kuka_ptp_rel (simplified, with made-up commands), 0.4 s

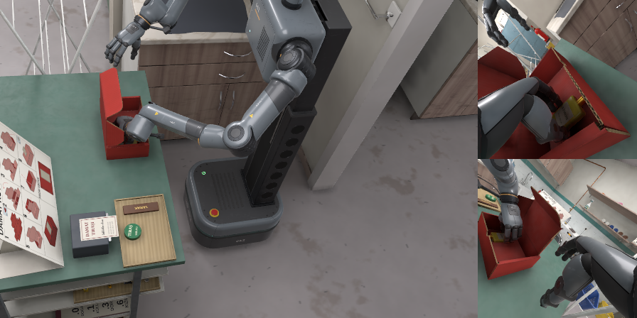R joints 28 74 -57 119 23 -22 48, 562 -165 175, 26 17 -95, 78 54 31, 84, tips 17 -3 124, 28 96 125, 6 97 125, -17 97 121. L joints 47 46 -67 85 91 -37 -60, 593 94 29, 24 -3 -97, -5 100 -4, 41, tips 15 -10 123, 25 -69 126, 6 -66 124, -14 -61 121. Torso joints 799. Base. Camera 783 1263 1580, -31 -52 -79, -95 25 20

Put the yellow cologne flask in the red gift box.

R: PTP_REL {A1 0.20, A2 -0.12, A3 -0.14, A4 -0.15, A5 0.15, A6 -0.04, A7 -0.10}
R: GRIP(83.7)
L: PTP_REL {A1 0.07, A2 -0.85, A3 -0.04, A4 -1.49, A5 0.73, A6 -0.87, A7 -0.66}
L: GRIP(43.6)
L: SET_thumb({thumb_x -3.2, thumb_y 22.7, thumb_z 2.5})
L: SET_index({index_x 1.0, index_y -16.3, index_z 4.4})
L: SET_middle({middle_x 0.0, middle_y -5.2, middle_z 0.9})
L: SET_ring({ring_x 0.2, ring_y -1.0, ring_z 0.0})
